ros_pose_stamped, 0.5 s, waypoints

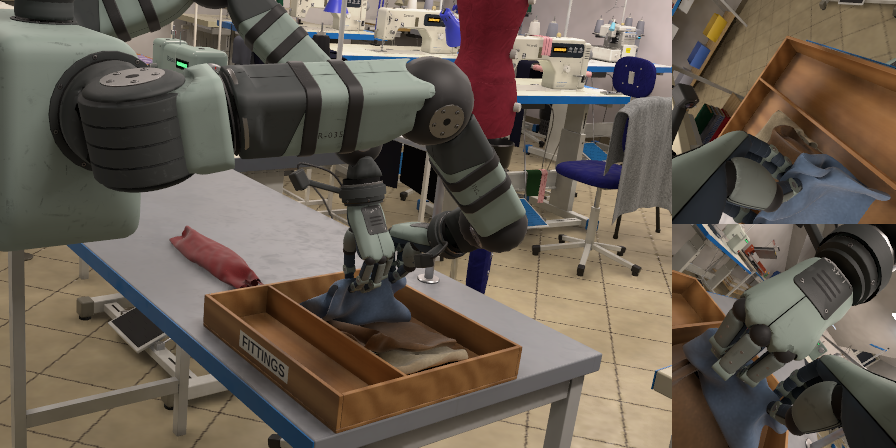R 543 -66 911, 1 37 -93, -1 93 37, 0, tips 13 36 103, 17 48 105, 3 46 105, -11 42 103. L 471 -64 911, 5 37 -93, -2 93 37, 0, tips 13 -35 103, 18 -47 105, 4 -47 105, -10 -43 103. Base. Camera -264 -955 1354, 59 75 -30, 80 -59 9
right_pose: {position: {x: 0.5430, y: -0.0656, z: 0.9112}, orientation: {x: -0.006, y: 0.982, z: 0.187, w: 0.007}}
right_gripper: {position: 0.0000}
right_thumb: {thumb_x: 0.0129, thumb_y: 0.0357, thumb_z: 0.1030}
right_index: {index_x: 0.0172, index_y: 0.0476, index_z: 0.1054}
right_middle: {middle_x: 0.0029, middle_y: 0.0463, middle_z: 0.1049}
right_ring: {ring_x: -0.0105, ring_y: 0.0425, ring_z: 0.1025}
left_pose: {position: {x: 0.4707, y: -0.0639, z: 0.9114}, orientation: {x: -0.004, y: 0.981, z: 0.191, w: 0.027}}
left_gripper: {position: 0.0000}
left_thumb: {thumb_x: 0.0134, thumb_y: -0.0346, thumb_z: 0.1033}
left_index: {index_x: 0.0175, index_y: -0.0475, index_z: 0.1049}
left_middle: {middle_x: 0.0039, middle_y: -0.0471, middle_z: 0.1048}
left_ring: {ring_x: -0.0104, ring_y: -0.0426, ring_z: 0.1027}
base: {forward: 0.0000, left: 0.0000, turn_left: 0.000}

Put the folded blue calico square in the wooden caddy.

right_pose: {position: {x: 0.5437, y: -0.0937, z: 0.8899}, orientation: {x: -0.006, y: 0.982, z: 0.187, w: 0.007}}
right_thumb: {thumb_x: 0.0139, thumb_y: 0.0426, thumb_z: 0.1001}
right_index: {index_x: 0.0169, index_y: 0.0413, index_z: 0.1033}
right_middle: {middle_x: 0.0031, middle_y: 0.0454, middle_z: 0.1043}
left_pose: {position: {x: 0.4704, y: -0.0906, z: 0.8907}, orientation: {x: -0.004, y: 0.981, z: 0.190, w: 0.028}}
left_thumb: {thumb_x: 0.0134, thumb_y: -0.0426, thumb_z: 0.1003}
left_index: {index_x: 0.0168, index_y: -0.0423, index_z: 0.1028}
left_middle: {middle_x: 0.0040, middle_y: -0.0445, middle_z: 0.1036}
left_ring: {ring_x: -0.0103, ring_y: -0.0423, ring_z: 0.1026}
base: {forward: 0.0000, left: 0.0001, turn_left: 0.000}
